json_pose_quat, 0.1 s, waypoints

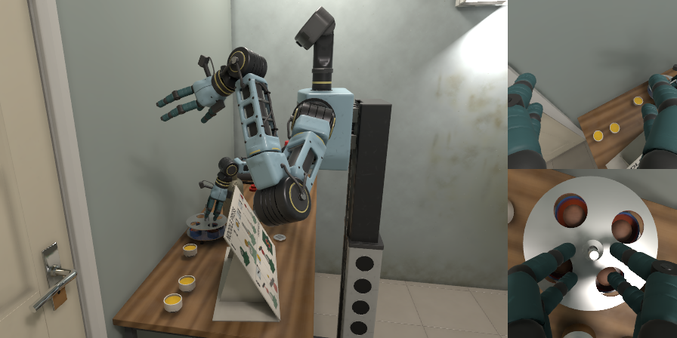R 487 -150 100, 35 7 -93, 29 -96 3, 34, tips 19 -25 131, 19 26 131, -19 25 131, -19 -25 131. L 395 301 583, 81 -31 -50, -44 -89 -16, 112, tips 19 66 131, 19 -66 131, -19 -66 131, -19 66 131. Base. Camera 61 1133 684, 18 -94 -28, -98 -18 -1
{"right": {"position": [0.487, -0.150, 0.100], "rotation": [0.010, -0.972, -0.146, -0.181], "gripper": 0.034, "thumb": [0.019, -0.025, 0.131], "index": [0.019, 0.026, 0.131], "middle": [-0.019, 0.025, 0.131], "ring": [-0.019, -0.025, 0.131]}, "left": {"position": [0.395, 0.301, 0.583], "rotation": [0.046, 0.833, -0.234, 0.499], "gripper": 0.112, "thumb": [0.019, 0.066, 0.131], "index": [0.019, -0.066, 0.131], "middle": [-0.019, -0.066, 0.131], "ring": [-0.019, 0.066, 0.131]}, "base": [0.000, 0.000, 0.000]}

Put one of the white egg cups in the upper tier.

{"right": {"position": [0.492, -0.148, 0.127], "rotation": [0.010, -0.973, -0.141, -0.183], "gripper": 0.050, "thumb": [0.019, -0.037, 0.131], "index": [0.019, 0.037, 0.131], "middle": [-0.019, 0.037, 0.131], "ring": [-0.019, -0.037, 0.131]}, "left": {"position": [0.395, 0.302, 0.583], "rotation": [0.045, 0.833, -0.234, 0.499]}}
